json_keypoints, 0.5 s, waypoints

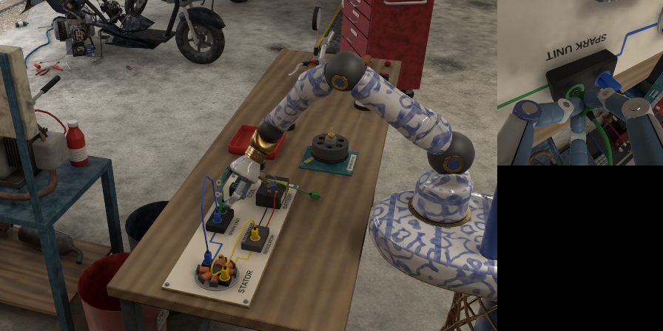R 639 45 905, 40 50 -77, 45 62 64, 6, tips 0 -5 141, 13 6 145, -13 5 145. Base. Camera 189 1355 1857, 24 -82 -51, -96 -28 0
{"arm": {"points": [591.2, -15.4, 997.5, 633.0, 36.6, 897.0, 644.8, 52.9, 913.7], "thumb": [0.0, -4.6, 141.4], "index": [13.0, 5.9, 144.8], "middle": [-13.5, 5.0, 145.0]}, "base": [0.0, 0.0, 0.000]}

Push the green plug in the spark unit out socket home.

{"arm": {"points": [597.3, -6.7, 1010.3, 629.8, 34.2, 900.3, 649.6, 60.9, 923.6], "thumb": [0.0, -20.0, 146.9], "index": [17.3, 10.2, 146.9], "middle": [-17.8, 10.3, 147.2]}}
